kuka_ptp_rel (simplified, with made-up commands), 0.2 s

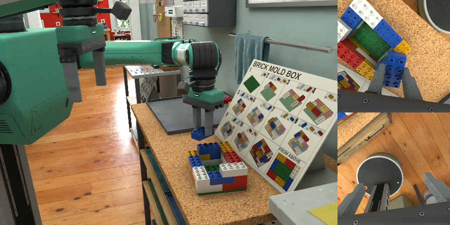R joints 127 58 -93 128 -57 100 -108, 382 -241 306, 0 0 -100, 0 -100 0, 110. L joints 87 17 -82 90 87 -97 -56, 590 3 118, 0 1 -100, -79 62 1, 30. Torso joints 545. Base. Camera 649 -786 451, -18 92 -33, 98 18 -5

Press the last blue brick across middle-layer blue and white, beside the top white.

L: PTP_REL {A1 0.31, A2 -6.21, A3 -0.18, A4 -6.17, A5 -0.39, A6 -0.19, A7 -8.11}
L: GRIP(0.6)
